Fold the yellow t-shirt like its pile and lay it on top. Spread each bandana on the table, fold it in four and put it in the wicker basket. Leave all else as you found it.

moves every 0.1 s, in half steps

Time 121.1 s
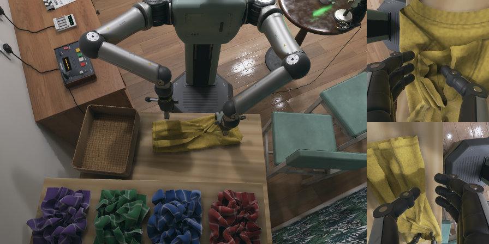C568 R479791381500600500502500600025t500478644i523520646m500520646r477520646e415691407 L547808371496595530514531406043t500531645i523471646m500470646r477471647e603699385

Lt500495500i500505500m500505500r500505500
Lt500495500i500505500r500505500
Lt500495500i500505500m500504500r500505500
Lt500495500i500505500m500504500r500505500
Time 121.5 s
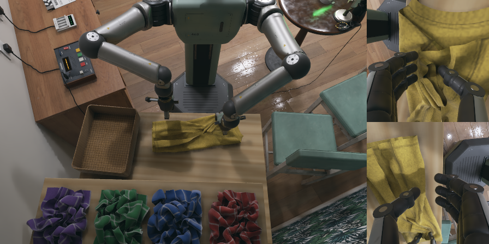C568 R479791381500600500502500600025t500478644i523520646m500520646r477520646e415691407 L547808371496595530514531406033t500526645i523476646m500475646r477476647e603699385

Lt500495500i500505500m500504500r500505500
Lt500495500i500505500m500504500r500505500
Lt500495500i500505500m500504500r500505500
Lt500495500i500505500m500504500r500505500
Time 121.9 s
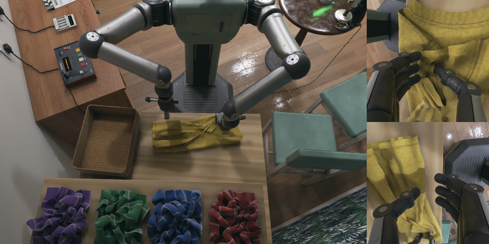C568 R479791381500600500502500600025t500478644i523520646m500520646r477520646e415691407 L547808371496595530514531406024t500521645i523482646m500479646r477481647e603699385

Lt500495500i500505500m500504500r500505500
L500498504t500495500i500505500m500504500r500505500
Lt500495500i500505500m500504500r500505500
L502500504t500495500i500505500m500504500r500505500
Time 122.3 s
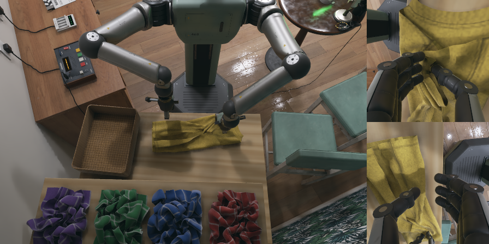C568 R479791381500600500502500600025t500478644i523520646m500520646r477520646e415691407 L546808371496595530514531406014t500516645i523487647m500484646r477487647e603699385

Lt500495500i500505500m500504500r500505500
Lt500495500i500505500m500504500r500505500
L500500502t500495500i500505500m500504500r500505500
L500500504t500495500i500505500m500504500r500506500
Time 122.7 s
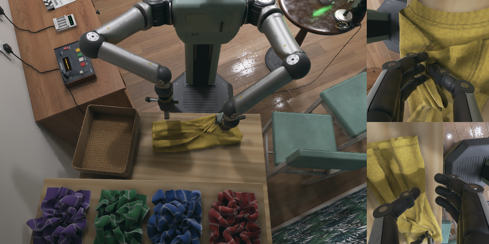C568 R479791381500600500502500600025t500478644i523520646m500520646r477520646e415691407 L547809371496595530514531406005t500511645i523493647m500488646r477492647e604699385

Lt500495500i500505500m500504500r500506500
Lt500495500i500505500m500505500r500506500
Lt500494500i500505500m500505500
L500500504t500493499m500506499
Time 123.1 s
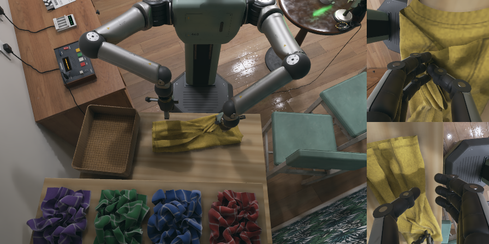C568 R479791381500600500502500600025t500478644i523520646m500520646r477520646e415691407 L546809372496595530514531406000t500508646i523498647m500490648r477498647e604699385

Lt500497499m500507499
Lt500494497i500502499m500505498r500503499
Lt500490495i500504498m500507497r500504498
L502500504t500486493i500505497m500509496r500506497
hold
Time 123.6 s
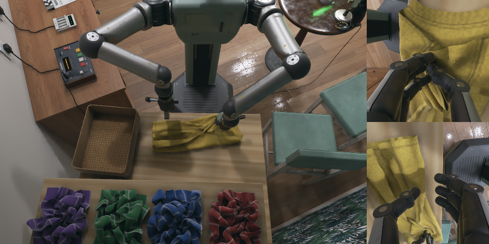C568 R479791381500600500502500600025t500478644i523520646m500520646r477520646e415691407 L546809372496595530514531406000t500506646i523502645m500489648r477502646e604700385

hold
Li500501500
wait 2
L500494500498500500500
L500486498496500500500
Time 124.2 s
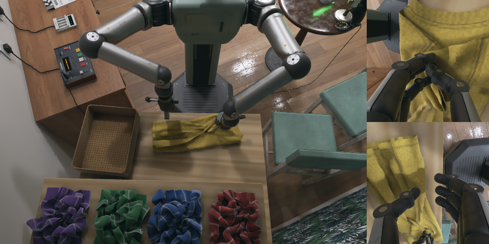C568 R479791381500600500502500600025t500478644i523520646m500520646r477520646e415691407 L546809372496595530514530406000t500505645i523505644m500488648r477504645e604699385

L500480496494500498500
L500476492492500498500
L500476490490500500500
L500476488490500500500
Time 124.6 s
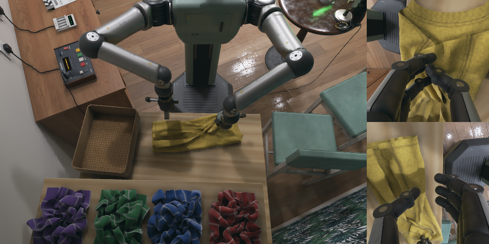C568 R479791381500600500502500600025t500478644i523520646m500520646r477520646e415691407 L546803369496597523514524404000t500505645i523505644m500488648r477505644e605696386

L500478486492500498500
L500480486492502498500
L500480484492502498500
L502482482492502498500
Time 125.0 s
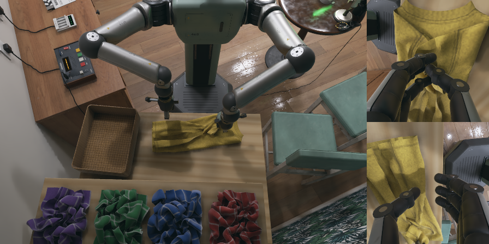C568 R479791381500600500502500600025t500478644i523520646m500520646r477520646e415691407 L546799366498598518514518403000t500505645i523505644m500488648r477505644e605692387

L500484480492502500500
L500484480492502500500
L500484480490502498500
L498486480492502498500
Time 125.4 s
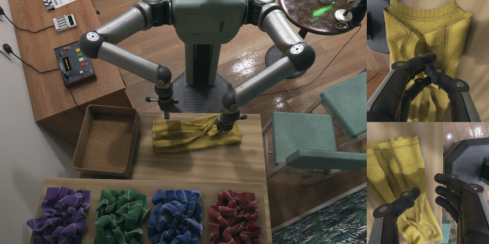C568 R479791381500600500502500600025t500478644i523520646m500520646r477520646e415691407 L546796361499599511512511401000t500505645i523505644m500488648r477505644e604690387

L498490482494502500500e488492500
L500494488496502500500e490494500
Le494496500
L502498500498500500500
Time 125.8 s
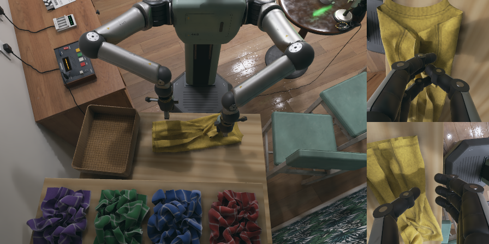C568 R479791381500600500502500600025t500478644i523520646m500520646r477520646e415691407 L546795358499600509511509401000t500505645i523505644m500488648r477505644e602688388

hold
L500498502
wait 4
L502496498498502500500
L502492492496504500500
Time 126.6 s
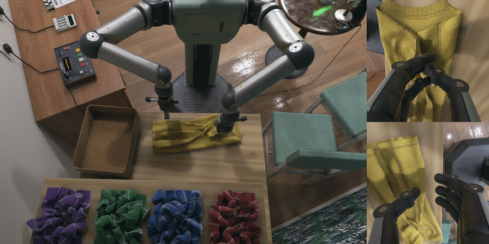C568 R479791381500600500502500600025t500478644i523520646m500520646r477520646e415691407 L546795358499600508511508401000t500504645i523505644m500488648r477505644e602688388

L502488486496506500500
L502486482494508500500
L502484478492510500500
L502482476492510500500
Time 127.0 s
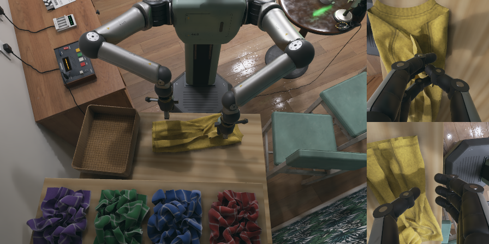C568 R479791381500600500502500600025t500478644i523520646m500520646r477520646e415691407 L546792353499600504505504400000t500504645i523505644m500488648r477505644e602686388

L502484474492510500500
L502486472490512498500
L502488472490512498500
L502490472490512500500
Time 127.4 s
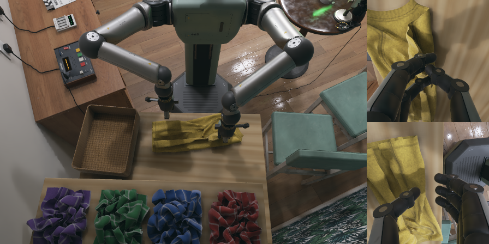C568 R479791381500600500502500600025t500478644i523520646m500520646r477520646e415691407 L546789347500600497496497400000t500504645i523505644m500487648r477505644e600684389

L502492472490510500500
L502494472492510500500
L502496472492512500500
L502500470490512500500
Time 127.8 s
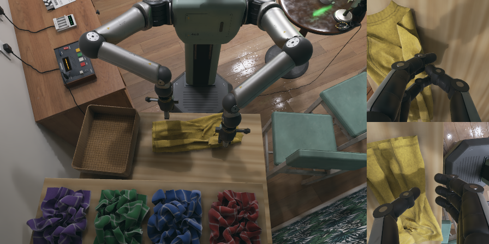C568 R479791381500600500502500600025t500478644i523520646m500520646r477520646e415691407 L546788340500600491488491401000t500504645i523505644m500487648r477505644e599683389

L502500470490512500500
L502500472492512500500
L502502470492512500500e500520492
L502504470492512500500e502524492
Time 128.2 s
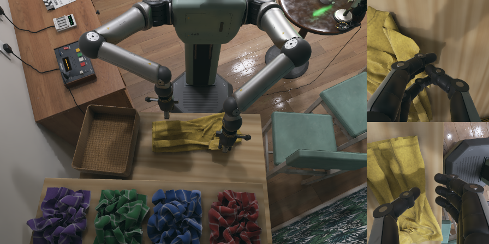C568 R479791381500600500502500600025t500478644i523520646m500520646r477520646e415691407 L546789333499599484478484404000t500504645i523505644m500487648r477505644e598685388

L504506468490510502500e498516494
L502506470490510502500e494512494
L502506474492510500500
L502508476494510500500e500520494
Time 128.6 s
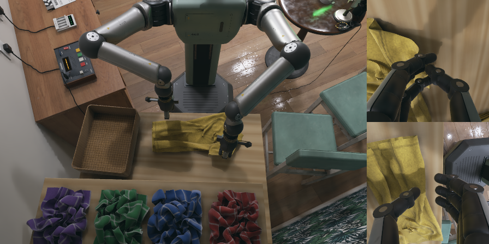C568 R479791381500600500502500600025t500478644i523520646m500520646r477520646e415691407 L546791325496598479471478407000t500504645i523505644m500487648r477505644e598687387

L502506482494508500500e502524492
L502504488e502520494
L502502494498502500500
hold
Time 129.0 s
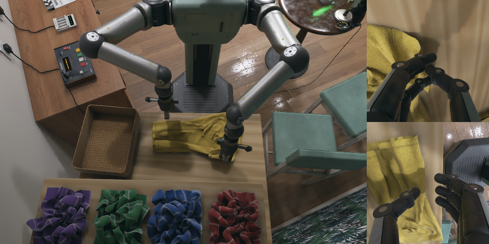C568 R479791381500600500502500600025t500478644i523520646m500520646r477520646e415691407 L546792322496597476468476408000t500504645i523505644m500487648r477505644e599691386

hold
hold
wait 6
L502500500
L502502496498502502500
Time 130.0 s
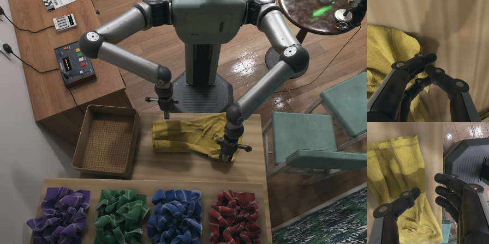C568 R479791381500600500502500600025t500478644i523520646m500520646r477520646e415691407 L546792322496597476467476409000t500504645i523505644m500487648r477505644e599691386

L502506490496504502500
L506508486494504500500
L504508482494504500500
L504508480492504502500
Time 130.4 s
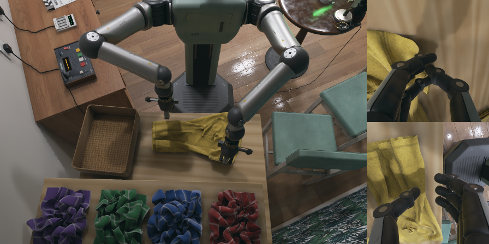C568 R479791381500600500502500600025t500478644i523520646m500520646r477520646e415691407 L546794318494596473465473411000t500504645i523505644m500487648r477505644e599693386

L506510480492504502500
L506510480492506502500
L504510478492506502500
L504510478492506502500
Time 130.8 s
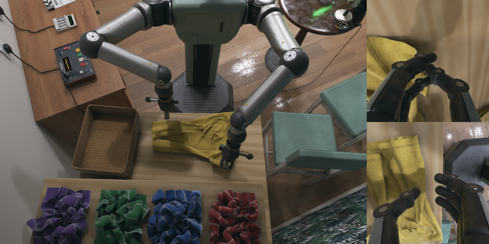C568 R479791381500600500502500600025t500478644i523520646m500520646r477520646e415691407 L547796313491594468462467414000t500504645i523505644m500487648r477505644e600695385

L504508480494504502500
L504508480494504502500
L504508478492504502500
L504508478492504502500e502524496
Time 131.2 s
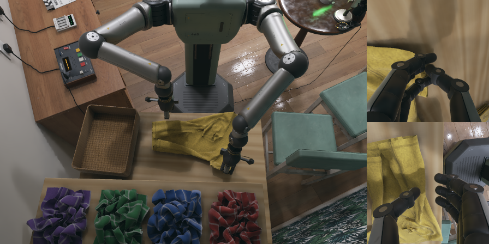C568 R479791381500600500502500600025t500478644i523520646m500520646r477520646e415691407 L548799307489592463459462417000t500504645i523505644m500487648r477505644e600698385

L504508480492504502500e504526496
L504508480492504502500e504526496
L504506478492504504500e502522496
L506508478492504504500e502524496
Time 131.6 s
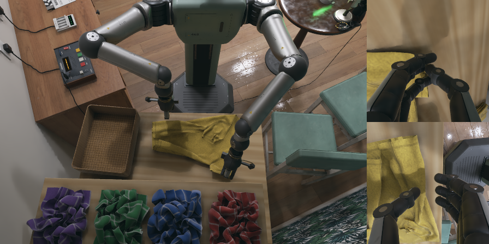C568 R479791381500600500502500600025t500478644i523520646m500520646r477520646e415691407 L548801302486590459458457420000t500504645i523505644m500487648r477505644e602702384

L504508478492504502500e496520496
L504508478494504502500
L502504480494504502500
L504504484494502502500
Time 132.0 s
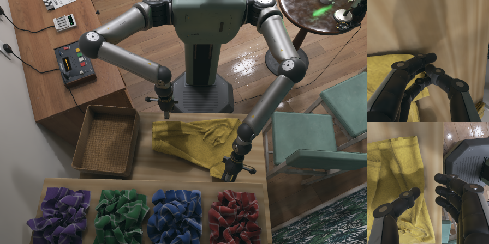C568 R479791381500600500502500600025t500478644i523520646m500520646r477520646e415691407 L549803297483588455456453424000t500504645i523505644m500487648r477505644e602706384

L502504488494502502500
L502502492496502502500
hold
hold
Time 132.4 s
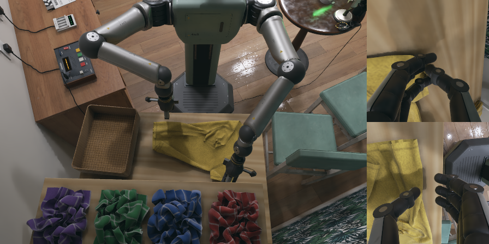C568 R479791381500600500502500600025t500478644i523520646m500520646r477520646e415691407 L549804295482586453456450425000t500504645i523505644m500487648r477505644e602707384

hold
hold
L500492506500498500500
L500488510502496500500
L500482516504494500500
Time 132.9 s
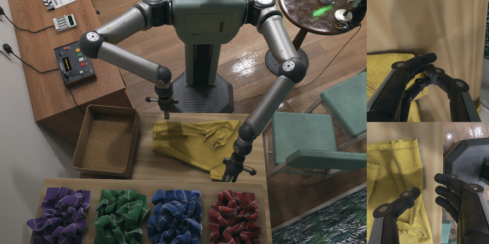C568 R479791381500600500502500600025t500478644i523520646m500520646r477520646e415691407 L549802295483587453457451424000t500504645i523505644m500487648r477505644e602706384

L500478520504494498500
L500474526504492498500
L500472530504488498500
L500472536506486498500
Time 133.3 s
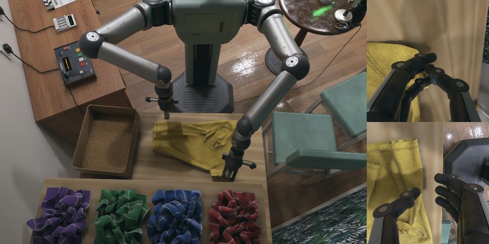C568 R479791381500600500502500600025t500478644i523520646m500520646r477520646e415691407 L549797301487588455461454420000t500504645i523505644m500487648r477505644e604701385

L499472538506486498500
L499476540506486500500
L501480542506486500500
L501484544504486500500
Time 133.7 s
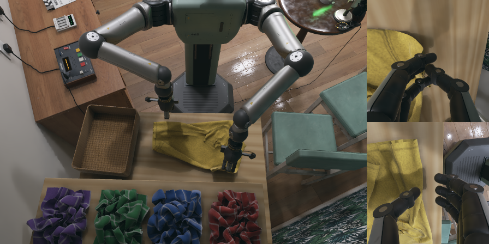C568 R479791381500600500502500600025t500478644i523520646m500520646r477520646e415691407 L549792309492590458470458415000t500504645i523505644m500487648r477505644e605697386

L499484546500484502500
L501486548500484502500
L501488548500484502500
L499490548500484504500e508488506
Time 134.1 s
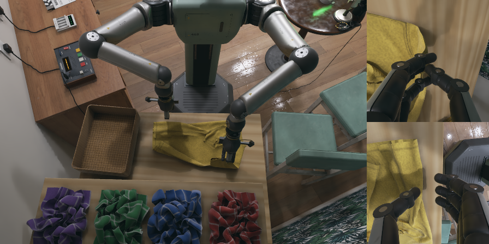C568 R479791381500600500502500600025t500478644i523520646m500520646r477520646e415691407 L548789321496590457483457411000t500504645i523505644m500487648r477505644e609694387

L501492550502484504500
L501494548502484502500
L501496548500486502500
L499498548498486502500
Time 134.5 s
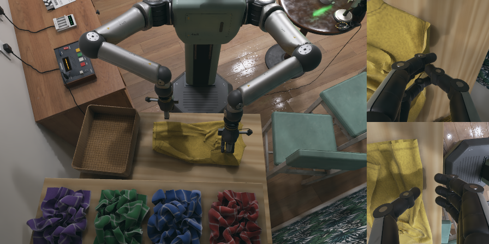C568 R479791381500600500502500600025t500478644i523520646m500520646r477520646e415691407 L549789331499590457494457410000t500504645i523505644m500487648r477505644e611692389

L499502550496484500500
L501506548496486500500
L501508548496486500500
L501512548494486500500
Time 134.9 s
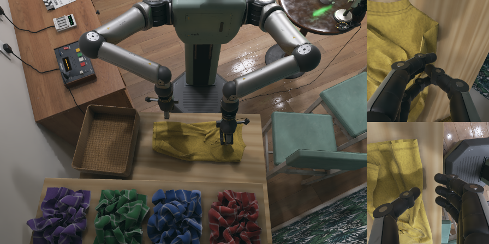C568 R479791381500600500502500600025t500478644i523520646m500520646r477520646e415691407 L549790341504589454505454411000t500504645i523505644m500487648r477505644e610692388

L499514546494486500500
L499516546494484500500e476500492
L499516546496484500500
L499516546496486500500
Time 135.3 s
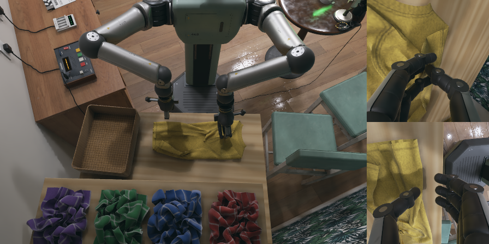C568 R479791381500600500502500600025t500478644i523520646m500520646r477520646e415691407 L548794351509587451515450414000t500504645i523505644m500487648r477505644e605693387

L501516544494486498500e458500491
L501518542494486498500e444484495
L499520542494488498500e438480497
L501520540496488498500e436486499
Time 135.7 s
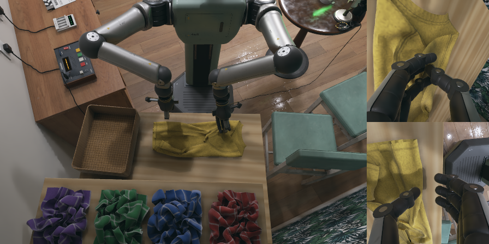C568 R479791381500600500502500600025t500478644i523520646m500520646r477520646e415691407 L548799360515584449522446419000t500504645i523505644m500487648r477505644e593691386

L500518534496488498500e446498497
R502498502 L500518532496490498500e454506497
L500516526498492500500e460504501
L502512520498494500500e466498502
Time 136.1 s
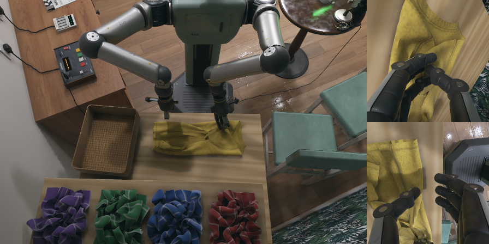C568 R479791381500600500502500600025t500478644i523520646m500520646r477520646e415691407 L548803366519583448528445422000t500504645i523505644m500487648r477505644e582690385

L500506514498496500500e474498502
Le486498502
L502500504
hold
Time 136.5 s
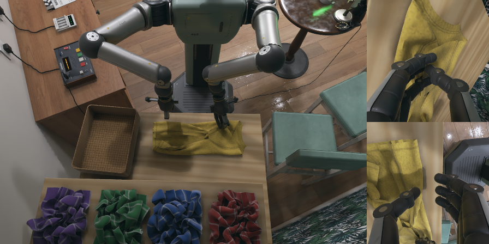C568 R479791381500600500502500600025t500478644i523520646m500520646r477520646e415691407 L548803367520583447529444422000t500504645i523505644m500487648r477505644e578690386

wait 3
Rt500498500i500503500m500502500r500503500
Rt500495500i500506500m500505500r500506500 Lt500496497i500495501m500508497r500495501
Rt500491500i500509500m500509500r500509500 Lt500508500i500484503m500499498r500483503
Rt500489500i500511500m500511500r500511500 Lt500519500i500479502m500491498r500479502
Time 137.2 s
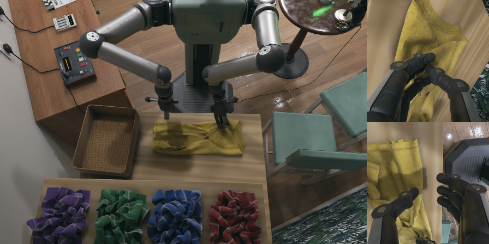C568 R479791381500600500502500600030t500476645i523523646m500523646r477523646e415691407 L548803367520583448529444422000t500504645i523503645m500487648r477503645e578690386

Rt500488500i500512500m500512500r500512500 Lt500521500i500477501m500489498r500476501
Rt500490500m500509500r500509500
Ri500506500r500506500 Lt500509500i500490500m500495500
hold
